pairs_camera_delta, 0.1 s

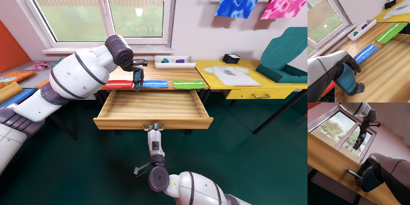R -3 166 626, 0 -19 98, 0 -98 -19, 0, tips 22 52 151, 30 65 153, 6 63 152. L -91 -101 616, -1 75 66, -17 65 -74, 40, tips 22 -28 153, 30 -88 155, 6 -88 154. Base. Head 0 42. Camera 1220, 0 -74 -67

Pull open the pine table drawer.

R: position x=-2 y=+2 z=-11 rotation rx=+0.3 ry=-0.1 rz=-0.1 thumb thumb_x=+4 thumb_y=+28 thumb_z=-13 index index_x=-1 index_y=-21 index_z=-10 middle middle_x=+1 middle_y=-4 middle_z=-3 | L: position x=+0 y=+0 z=-1 rotation rx=+0.1 ry=+0.0 rz=+0.0 grip=-1 thumb thumb_x=+0 thumb_y=+0 thumb_z=+0 index index_x=+0 index_y=+0 index_z=+0 middle middle_x=+0 middle_y=+0 middle_z=+0 | base forward=+0 left=+0 turn_left=+0.0
